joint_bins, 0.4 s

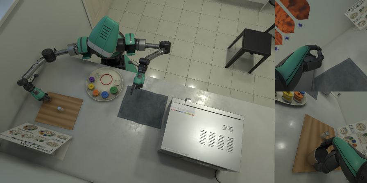R joints 113 84 -68 66 115 -91 -62, 532 -550 80, 0 -1 -100, 65 76 0, 50, tips 16 13 124, 23 79 125, 6 78 125, -10 40 63, -21 39 56. L joints 137 77 -79 121 82 -57 30, 589 213 237, 43 -17 -88, -82 33 -47, 0, tips 33 -78 95, 29 -110 121, 5 -40 64, -10 -38 59, -22 -38 54. Torso joints 52. Base. Camera 1110 190 1522, -36 3 -93, 9 100 0

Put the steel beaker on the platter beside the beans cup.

131 126 131 127 125 124 130 93 128 128 128 128 128 128 128 128 128 128 128 126 128 128 126 128 128 128 128 128 128 128 0 128 128 128 128 128 128 128 128 128 128 128 128 128 128 128 128 128 128 128
